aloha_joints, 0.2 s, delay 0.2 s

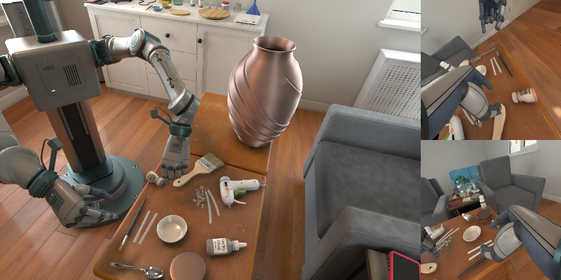R joints 127 6 8 65 -128 31 148, 759 -76 130, 13 74 -66, 99 -16 1, 23, tips 15 18 122, 15 77 123, 6 36 87, -9 31 78, -18 32 70. L joints 116 13 32 46 7 -63 -25, 709 119 74, -11 0 -99, -70 71 8, 18, tips 15 -21 122, 15 -74 123, 7 -36 87, -9 -32 78, -18 -32 70. Torso joints 526. Camera 1169 -124 661, -57 49 -65, 62 78 5
[2.020, 0.230, 0.560, 0.797, 0.123, -1.100, -0.430, 0.20, 0.015, -0.021, 0.122, 0.015, -0.074, 0.123, 0.007, -0.036, 0.087, -0.009, -0.032, 0.078, -0.018, -0.032, 0.070, 2.221, 0.107, 0.148, 1.130, -2.229, 0.534, 2.575, 0.25, 0.015, 0.018, 0.122, 0.015, 0.077, 0.123, 0.006, 0.036, 0.087, -0.009, 0.031, 0.078, -0.018, 0.032, 0.070, 0.526]

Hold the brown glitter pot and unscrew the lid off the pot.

[2.006, 0.267, 0.601, 0.755, 0.381, -1.339, -0.713, 0.20, 0.015, -0.021, 0.122, 0.015, -0.074, 0.123, 0.007, -0.036, 0.087, -0.009, -0.032, 0.077, -0.018, -0.032, 0.070, 2.221, 0.107, 0.147, 1.130, -2.229, 0.535, 2.576, 0.26, 0.015, 0.018, 0.122, 0.015, 0.077, 0.123, 0.006, 0.036, 0.086, -0.009, 0.031, 0.077, -0.018, 0.032, 0.070, 0.525]
